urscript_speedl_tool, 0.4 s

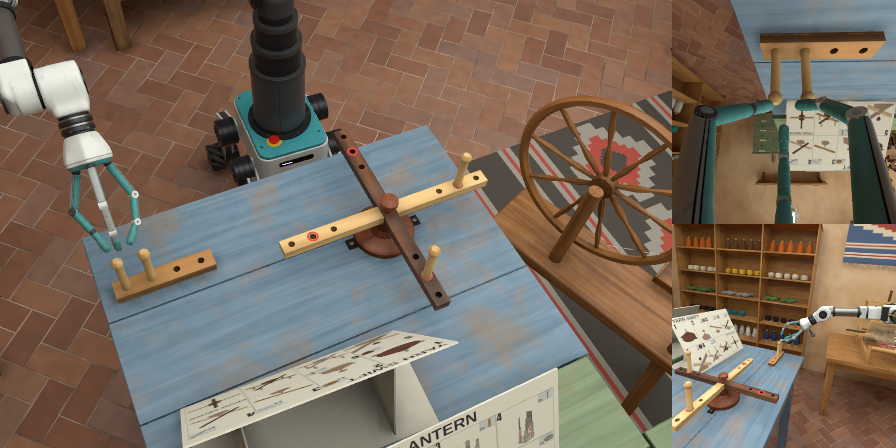R -344 1047 655, 31 65 -70, 92 -38 6, 34, tips 0 -23 200, 20 12 200, -20 11 200. Base. Camera 1187, 4 83 56, 100 -5 0

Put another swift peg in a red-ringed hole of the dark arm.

speedl(in_tool([-0.003, -0.010, 0.017, 0.00, 0.00, 0.00]), a=5)
rq_move(206)
set_thumb([0.000, 0.000, 0.000])
set_index([0.000, 0.000, 0.000])
set_middle([0.000, 0.000, 0.000])
set_base([0.000, 0.000, 0.000])
